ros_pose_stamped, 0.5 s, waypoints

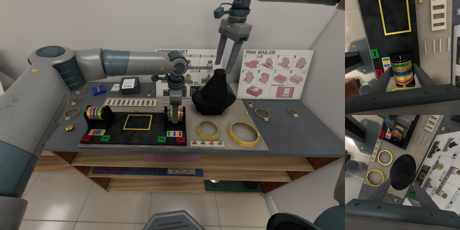R 668 -297 287, 0 0 -100, 99 13 0, 80. L 577 -71 93, 1 0 -100, 99 -12 1, 74. Base. Head -6 46. Camera 137 -11 549, 69 -7 -72, -11 -99 0
right_pose: {position: {x: 0.6683, y: -0.2974, z: 0.2871}, orientation: {x: 0.659, y: 0.752, z: 0.002, w: 0.000}}
right_gripper: {position: 0.0805}
left_pose: {position: {x: 0.5765, y: -0.0711, z: 0.0930}, orientation: {x: 0.749, y: 0.662, z: 0.003, w: 0.001}}
left_gripper: {position: 0.0740}
base: {forward: 0.0000, left: 0.0000, turn_left: 0.000}
head: {pan: -0.108, tilt: 0.799}

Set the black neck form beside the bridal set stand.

right_pose: {position: {x: 0.6694, y: -0.2965, z: 0.2584}, orientation: {x: 0.659, y: 0.752, z: 0.001, w: 0.000}}
left_pose: {position: {x: 0.5757, y: -0.0662, z: 0.1406}, orientation: {x: 0.755, y: 0.656, z: -0.001, w: 0.010}}
base: {forward: 0.0000, left: -0.0002, turn_left: 0.000}
